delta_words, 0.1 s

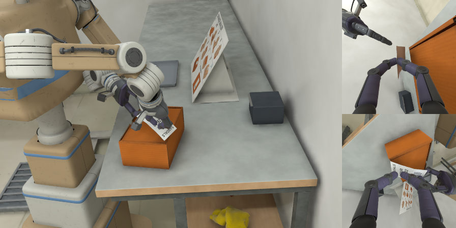R -86 545 906, 1 83 55, -81 -31 49, 4, tips 0 -10 146, 0 10 147. L -130 555 994, 63 32 -71, -29 94 17, 0, tips 0 3 145, 0 -9 146. Base. Camera 726, -4 49 87, 100 8 0

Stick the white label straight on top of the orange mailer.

R right 1 away 1 open 1t500500500i500500500 L right 1 away 1t500489494i500518491 B497495512
